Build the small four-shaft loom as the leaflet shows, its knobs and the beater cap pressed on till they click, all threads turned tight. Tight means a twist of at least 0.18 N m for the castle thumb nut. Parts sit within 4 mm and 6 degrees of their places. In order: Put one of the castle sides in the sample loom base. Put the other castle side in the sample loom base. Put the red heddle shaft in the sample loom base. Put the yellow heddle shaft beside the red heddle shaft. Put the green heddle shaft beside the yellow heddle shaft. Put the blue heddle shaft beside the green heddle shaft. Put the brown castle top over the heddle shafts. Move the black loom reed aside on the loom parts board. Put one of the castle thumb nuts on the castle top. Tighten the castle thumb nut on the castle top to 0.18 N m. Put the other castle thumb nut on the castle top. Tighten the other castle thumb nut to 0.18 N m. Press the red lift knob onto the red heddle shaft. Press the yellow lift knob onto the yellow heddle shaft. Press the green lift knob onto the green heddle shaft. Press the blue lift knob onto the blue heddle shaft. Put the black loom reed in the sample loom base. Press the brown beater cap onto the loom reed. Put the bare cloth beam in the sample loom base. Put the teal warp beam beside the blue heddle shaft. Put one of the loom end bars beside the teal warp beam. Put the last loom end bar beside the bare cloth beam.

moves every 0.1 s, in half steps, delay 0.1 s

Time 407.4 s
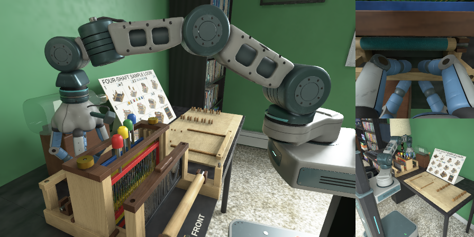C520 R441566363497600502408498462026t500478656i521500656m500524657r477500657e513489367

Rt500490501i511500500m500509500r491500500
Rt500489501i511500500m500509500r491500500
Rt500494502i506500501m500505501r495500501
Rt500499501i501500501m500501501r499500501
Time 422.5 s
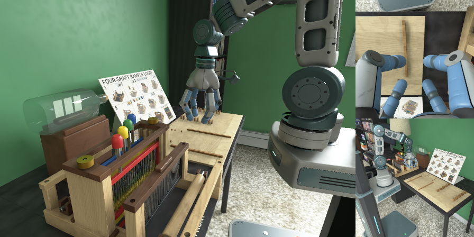C520 R520551413496600501407497463049t500466657i534500658m500534658r466500657e572453372

hold
hold
hold
hold
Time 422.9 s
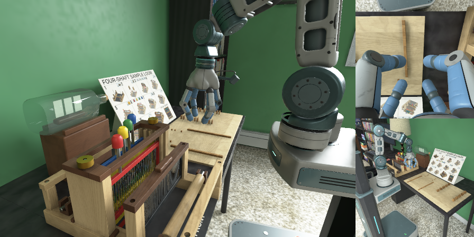C520 R520551413496600501407497463049t500466657i534500658m500534658r466500657e572453371

hold
hold
hold
hold
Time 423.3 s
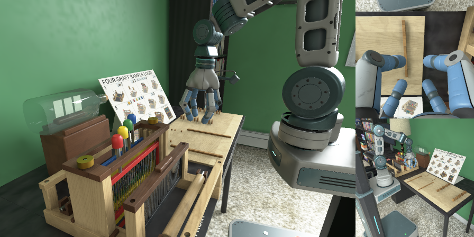C520 R520551413496600501407497463049t500466657i534500658m500534658r466500657e572453371

done
